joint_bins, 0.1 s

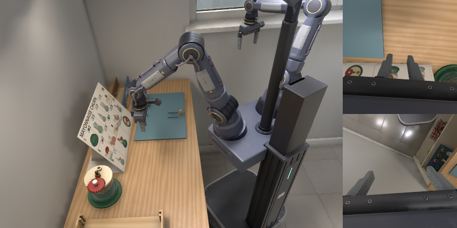R joints 2 4 15 98 -21 83 16, 381 -231 338, 0 0 -100, 0 100 0, 110. L joints 19 8 -35 106 -9 51 8, 267 513 168, 0 0 -100, -84 54 0, 30. Torso joints 580. Base. Camera -600 794 1001, 68 -34 -65, -50 -86 -7

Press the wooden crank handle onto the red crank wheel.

128 128 128 128 128 128 128 255 118 128 133 137 121 123 142 70 128 128 128 128
